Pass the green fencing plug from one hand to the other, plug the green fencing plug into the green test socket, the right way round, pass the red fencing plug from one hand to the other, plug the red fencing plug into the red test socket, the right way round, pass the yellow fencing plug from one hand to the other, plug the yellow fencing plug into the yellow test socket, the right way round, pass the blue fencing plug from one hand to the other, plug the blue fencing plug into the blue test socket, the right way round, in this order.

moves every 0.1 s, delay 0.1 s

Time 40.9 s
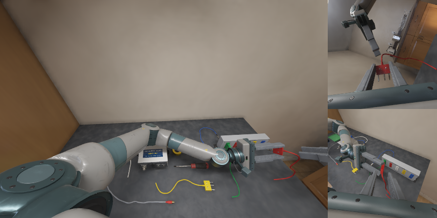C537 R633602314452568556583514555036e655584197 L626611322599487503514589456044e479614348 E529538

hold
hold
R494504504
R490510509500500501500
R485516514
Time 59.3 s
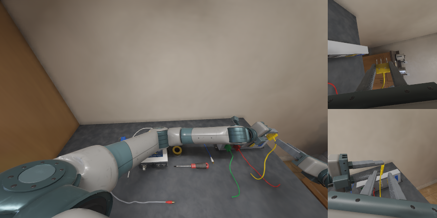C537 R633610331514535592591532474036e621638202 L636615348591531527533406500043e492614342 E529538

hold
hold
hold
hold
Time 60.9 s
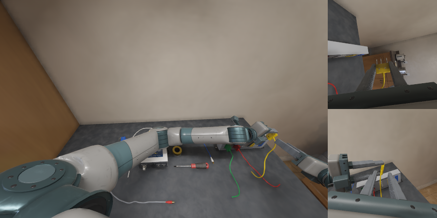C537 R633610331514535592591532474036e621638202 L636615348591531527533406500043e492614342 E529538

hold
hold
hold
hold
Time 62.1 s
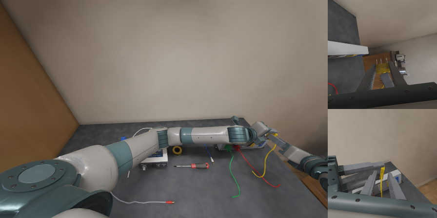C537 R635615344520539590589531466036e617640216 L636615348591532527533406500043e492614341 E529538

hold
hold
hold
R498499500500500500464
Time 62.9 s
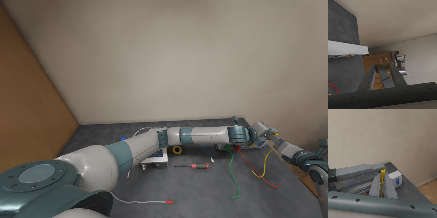C537 R635616347521539590589531466011e616641218 L636615348591532527533406500043e492614342 E529538

hold
L499499499500500500524
hold
hold
hold
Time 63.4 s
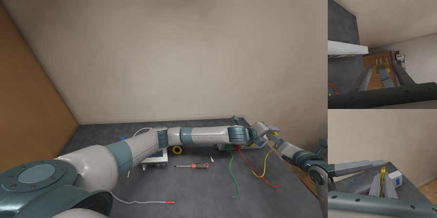C537 R635616347521539590589531466011e616641218 L636615348591532526533406500067e492614342 E529538

L493496498
L484493495
R500503497501499498500 L471492492500499501500
R503511492501496497500 L458493488499500503500
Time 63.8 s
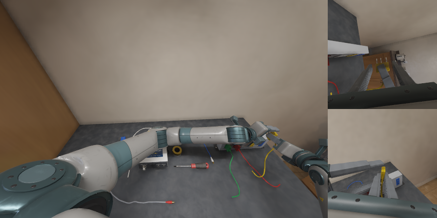C537 R635617347521539590589531466011e616641218 L633614347591532527533406500067e491614342 E529538

R506523487502493495500 L451498486498500506500e470505510
R509534484502490493500 L449507484497500509500e470502511
R511544484503487490500 L454513485497500511500e475500510
R513551487503486489500 L461514487497500511500
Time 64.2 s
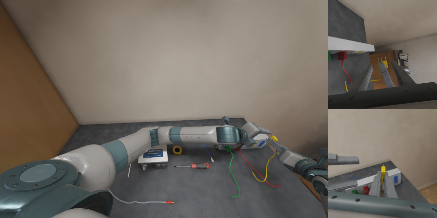C537 R638627343514535592594525476011e619640205 L616615342588540526541409502067e480616346 E529538

R512555493503485488500 L472511491498500508500
R511556501503485487500 L484506495
R509553509503485487500 L492503498499500502500
R507549517503486488500e539461511
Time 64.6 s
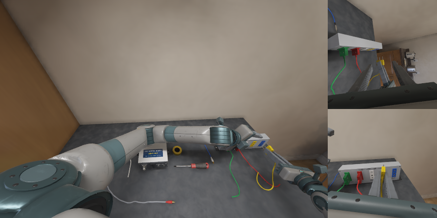C537 R642643343504531595599513492011e624635196 L610618340585546525547412504067e477615348 E529538

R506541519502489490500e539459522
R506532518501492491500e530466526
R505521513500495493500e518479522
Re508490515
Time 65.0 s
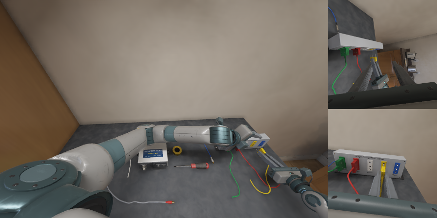C537 R644658349495529596600501505011e637621201 L609619340585547525547412505067e476615348 E529538

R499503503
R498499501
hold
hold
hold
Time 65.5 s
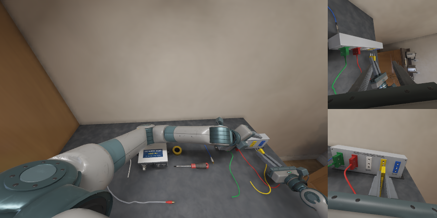C537 R644659350494529595600500506011e638620203 L609619340585547525547412504067e476615348 E529538

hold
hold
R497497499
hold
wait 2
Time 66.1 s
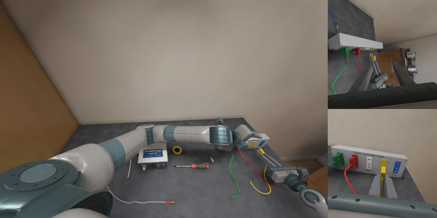C537 R644659350494529595600500506011e638620203 L609619340585547525547412504067e476615348 E529538

R496499501496500500500e506493506
R496499503492500500500e509488510
R497499504488501499500e505493512
R499499505489501499500e499501513
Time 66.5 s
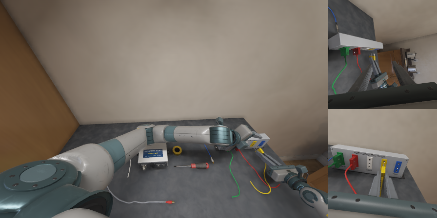C537 R643659351494536593600500506011e640618204 L609618340585547525547412504067e476615348 E529538

R499499508
R499498510
R498498512
R498499513499500500500
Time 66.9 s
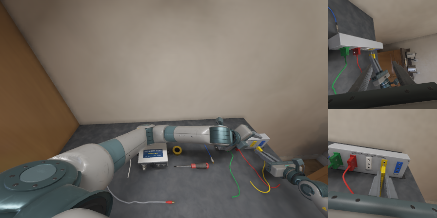C537 R644659353495541591600500506011e639619207 L609618340585547525547412505067e476615348 E529538

R497499513
R498498511
R498498507
hold
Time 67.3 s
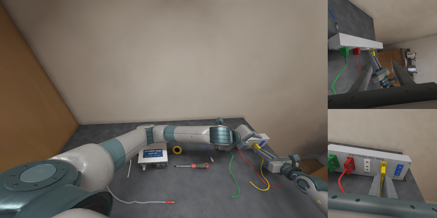C537 R644660357495542590600500506011e638620212 L609618340585547525547412504067e476615348 E529538

hold
L499499500
hold
R497498502
R497498506
R497498510
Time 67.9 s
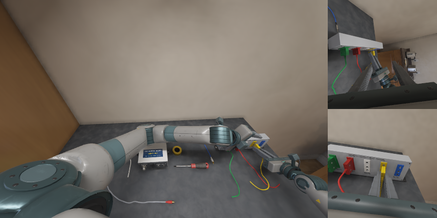C537 R644660358495542591600500506011e638620213 L609618340585547525547412504067e476615348 E529538

R497499513
R497499515
R497500515
R497501518
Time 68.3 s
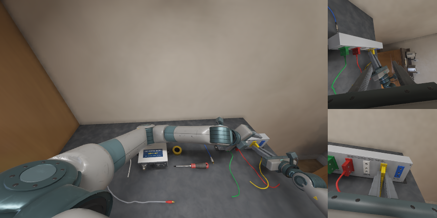C537 R644660361495542590600500506011e638620216 L609618340585547525547412504067e476615349 E529538

R497501518
R497501513
R498499505
R498498498
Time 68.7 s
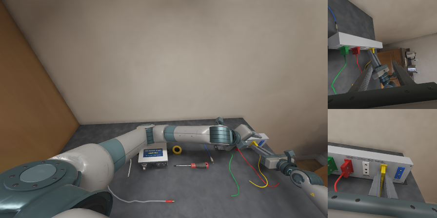C537 R644660363495542590600500506011e638620219 L610618341585547525547412504067e476615350 E529538

R498497496
hold
R497497498
hold
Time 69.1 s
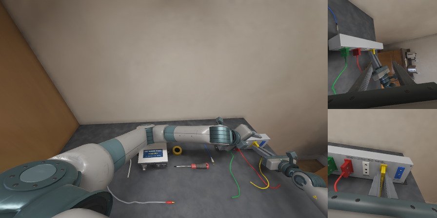C537 R644660360495542590600500505011e637620215 L609619340585547525547412505067e476615348 E529538

hold
hold
R497497499501500500517
R497498500
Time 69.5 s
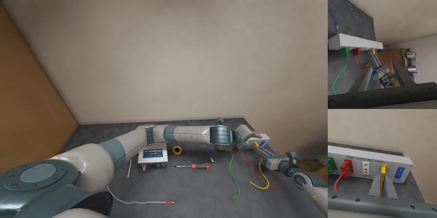C537 R643660360495542590600500505011e637620215 L609618340585547525547412505067e476615348 E529538

hold
hold
hold
hold
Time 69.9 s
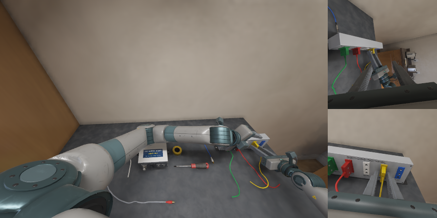C537 R643659361495542591600500505028e637620215 L609618340585547525547412504067e476615348 E529538

R498498500
hold
hold
hold
R499494490
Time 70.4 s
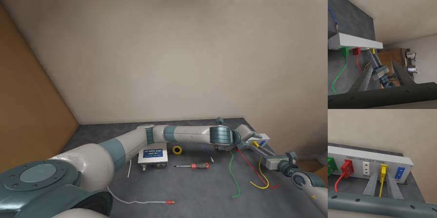C537 R643659361495542591600500505028e637620215 L609618340585547525547412504067e476615348 E529538

R500488479
R499479467
R498469461
R494458463
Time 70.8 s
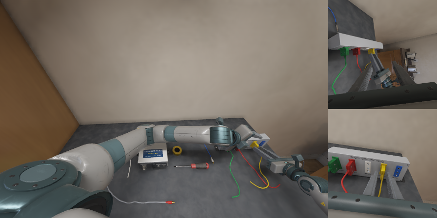C537 R643654352495542591600500505028e639618206 L609618340585547525547412504067e476615348 E529538

R491450468e513480470
R489447475
R489448480
R490456484
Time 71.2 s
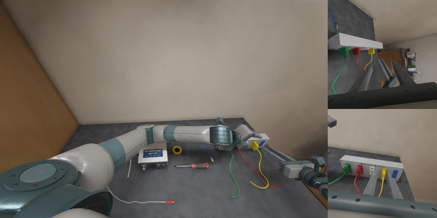C537 R641638343495542591600500505028e643612196 L609618340585547525547412504067e476615348 E529538

R491465488
R494478493
R496488496
hold
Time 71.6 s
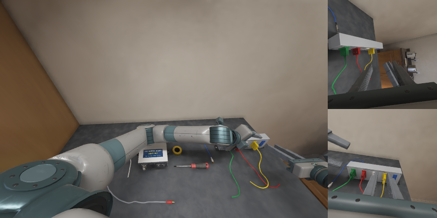C537 R639629340495542591600500505028e645610194 L609618340585547525547412504067e476615348 E529538

hold
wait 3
R499500500
hold
hold
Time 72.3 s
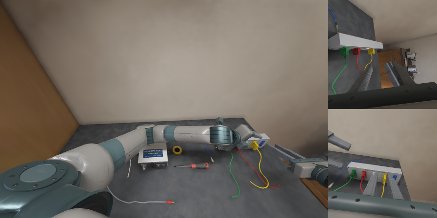C537 R639629340495542591600500505028e645609194 L609618340585547525547412504067e476615348 E529538

hold
hold
R499498499 B500500506
B500500515
B500500526
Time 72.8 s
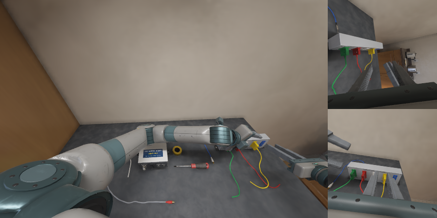C537 R639629340495542591600500505028e645609194 L609618340585547525547412504067e476615348 E529538

B500500536
B500500547
B500500555
B500500563
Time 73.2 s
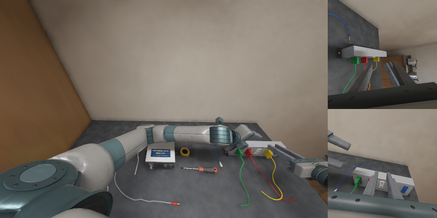C537 R639629340495542591600500505028e645609194 L609618340585547525548412505067e476615348 E529538

B500500569
B500500575
B500500578
B500500580
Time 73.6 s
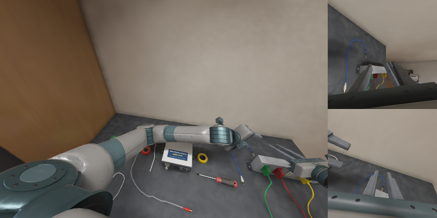C537 R639629340495542591600500505028e645609194 L609618340585547525547412505067e476615348 E529538

B500500580
B500500580
B500500577
B500500573
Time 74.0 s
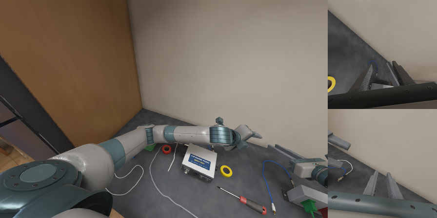C537 R639629340495542591600500505028e645609198 L609618340585547525547412505067e472615347 E529538

B500500567
B500500560
B500500551
B500500542
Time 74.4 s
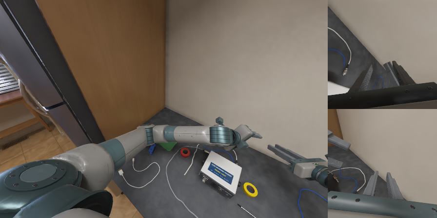C537 R639629339495542591600500505028e645609193 L609618340585547525547412505067e476615348 E529538

B501500532
B501500522
B500500511
hold
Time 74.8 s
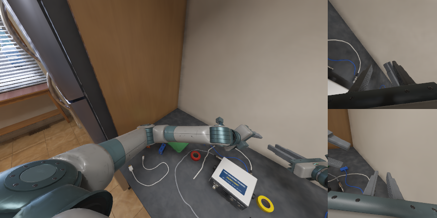C537 R640629339495542591600500505028e645609193 L609618340585547525547412505067e476615348 E529538

hold
hold
R498499500
hold
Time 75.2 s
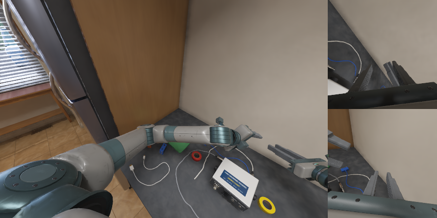C537 R639629340495542591600500505028e645609194 L609618340585547525547412504067e476615348 E529538

hold
hold
hold
E489502
E464507
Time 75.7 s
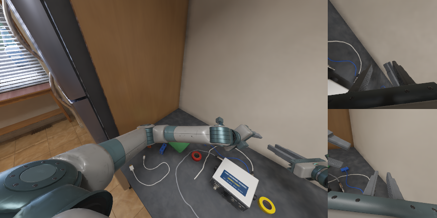C537 R638629341494542591600500506028e645609195 L608618341584547526547412505067e475615348 E529538

E431514
E398520
E376524
E367526
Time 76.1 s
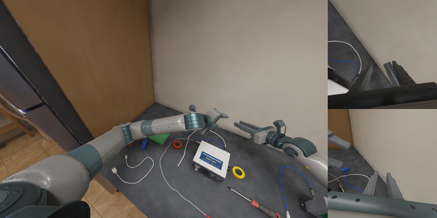C541 R590628384462542583591500541028e648608250 L562617373570547554543412521067e435614332 E508542

E373525
E395521
E429514
hold
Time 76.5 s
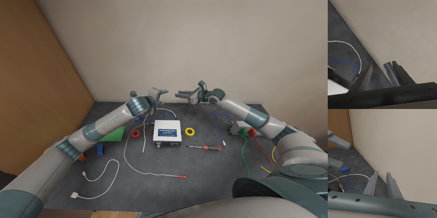C547 R509626410428542556562500579028e623606318 L489615387537547580528412539067e396612293 E480547

hold
hold
hold
hold
hold
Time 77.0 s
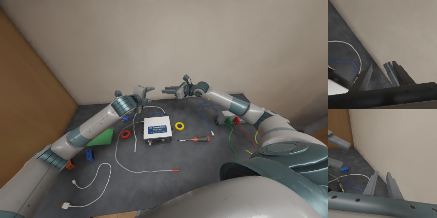C547 R500626410425542552557500582028e618606325 L481615387532547582526412540067e392612287 E477548

R498499498500500499540 L499498498500500501468
R490503495500497497500 L496494494501500504500
R480507490499493495500 L492488488502500508500
R468513485498489491500 L486481482503500512500
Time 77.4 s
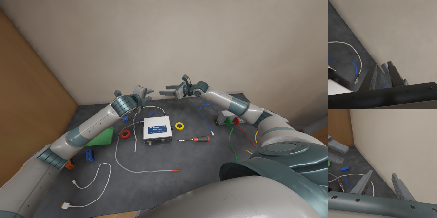C547 R498626410425543551556499583068e617606325 L480614386531547582528413540035e392611287 E477548

R460516481498487489500 L482476477503501516500
R454519479497485486500 L479472474504501519500
R451520477497483485500 L478471472504501521500
R450520476497482485500 L478469471504500522500
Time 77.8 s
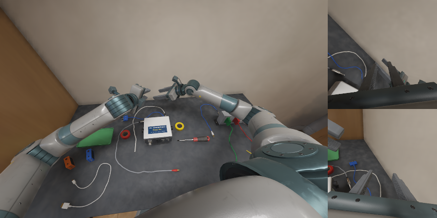C547 R485632404425554538543495590068e609606332 L475607379523549584544418536035e388605289 E477548

R450521476497482485500 L477469471504500522500
R450521476497482485500 L478468470504500522500
R451521476497483485500 L477468470504500522500
R451520476497483485500 L477468470504500522500
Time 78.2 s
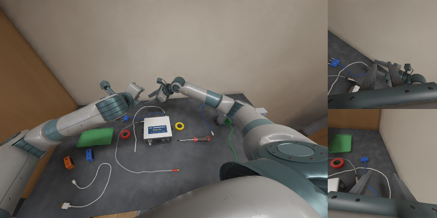C547 R468640397429567521522493597068e593606342 L467597370511549587563429532035e383594292 E477548

R452520477497483485500 L477468471504500522500
R452520477498482484500 L479470472504501521500
R452520477498483484500 L480471474503501519500
R454519478498483485500 L483476478502500516500
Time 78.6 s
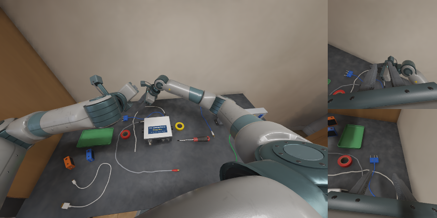C547 R453647390439579505501495600068e573605350 L460587361500545589579445528035e380581295 E477548

R458517479497485486500 L487481483502500513500
R465514483498487489500 L493488489
R473510487499490491500
R484506491 L499497497
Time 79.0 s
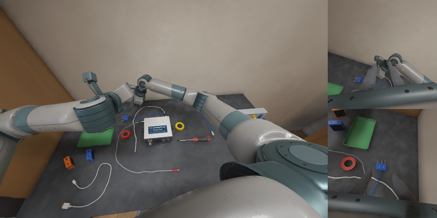C547 R438654383453588492482499598068e548600354 L456581356494543590586456526035e379572297 E477548

R492502495500497497500
hold
hold
hold
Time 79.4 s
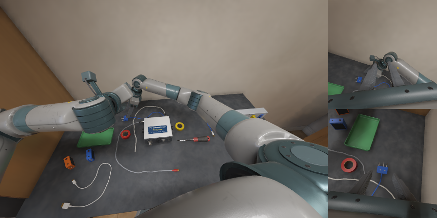C547 R436654382456589491479500598068e544600355 L456581355494543590586456526035e379572297 E477548

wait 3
R501499500 L501500499
hold
hold
R501499499
hold
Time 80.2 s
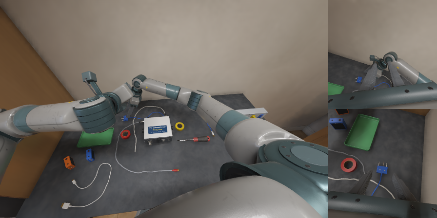C547 R436655383456589491479500598068e544600355 L456581356494543590586456526035e379572297 E477548

hold
R496508498
R491518496
R487527495500501500500 L501499499
R486529495
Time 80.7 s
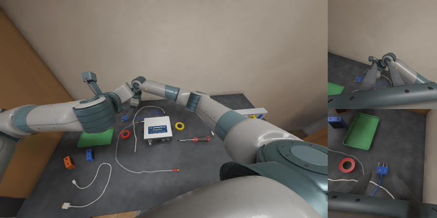C547 R434659382456589491479500598068e542602353 L456581356494543590586456526035e379572297 E477548

R487527495
R489522496
R493513497
R496506498
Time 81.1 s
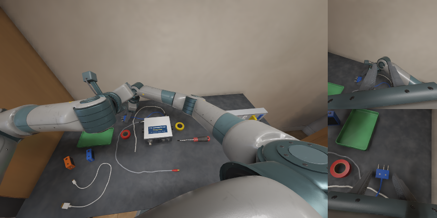C547 R430667381456589491480500598068e538604351 L456581356494543590586456526035e379572297 E477548

R499501499
hold
hold
R501499499500500500460
R501499499500500500460
